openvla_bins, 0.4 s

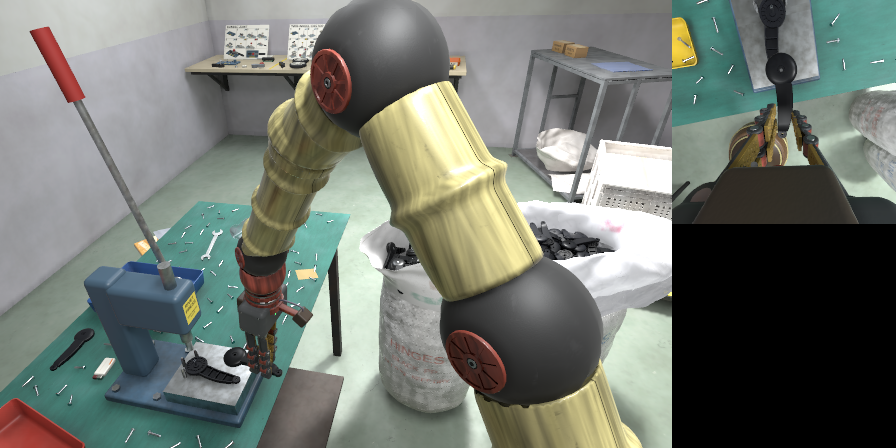R -141 271 846, -8 82 57, 38 -50 78, 24. Base. Camera 1532, -4 -85 -53

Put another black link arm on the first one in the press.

94 141 145 128 128 128 1 128 128 128
